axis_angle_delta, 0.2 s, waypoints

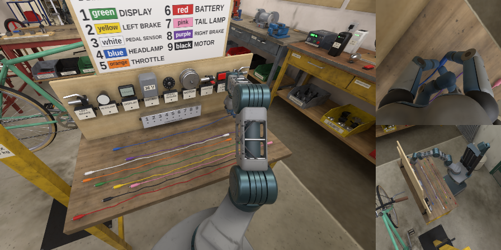R 545 -463 59, 8 -27 -96, -98 14 -12, 3, tips 0 -10 157, 37 0 159, 0 12 156, 23 0 98. Base. Head -27 43. Camera 13 125 672, 64 -33 -69, -46 -89 0

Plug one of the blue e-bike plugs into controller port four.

position: 0.0 0.0 0.0; gripper: 0.0; thumb: 0.0 0.2 -0.1; index: -1.1 0.0 -0.1; middle: 0.0 -0.1 -0.1; ring: 0.0 0.0 0.0
base: 0.0 0.0 0.0
head: 0.2 0.0
